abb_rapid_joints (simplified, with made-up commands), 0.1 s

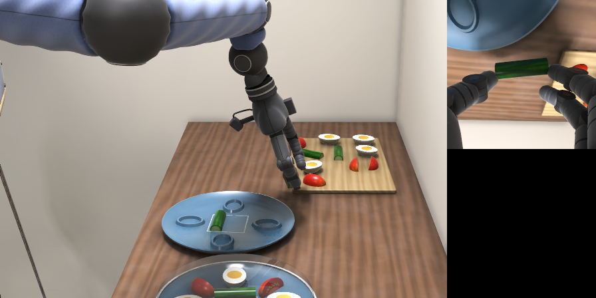R joints 92 55 -100 113 -74 -21 73, 773 -337 942, 34 -5 -94, 27 96 4, 58, tips 0 -42 176, 15 42 178, -15 35 177. Torso joints 735. Base. Camera 368 -1653 1529, 18 91 -36, 98 -21 -3
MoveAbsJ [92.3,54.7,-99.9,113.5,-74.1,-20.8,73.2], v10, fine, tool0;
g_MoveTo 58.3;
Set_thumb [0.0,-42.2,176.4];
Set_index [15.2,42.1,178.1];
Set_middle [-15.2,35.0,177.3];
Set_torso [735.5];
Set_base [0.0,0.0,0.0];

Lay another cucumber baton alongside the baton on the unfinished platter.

MoveAbsJ [92.8,59.0,-101.8,120.5,-76.0,-22.1,83.7], v400, fine, tool0;
g_MoveTo 43.5;
Set_thumb [0.0,-38.8,175.9];
Set_index [15.2,38.1,177.5];
Set_middle [-15.2,35.1,177.3];
Set_torso [736.5];
Set_base [0.0,0.1,0.0];
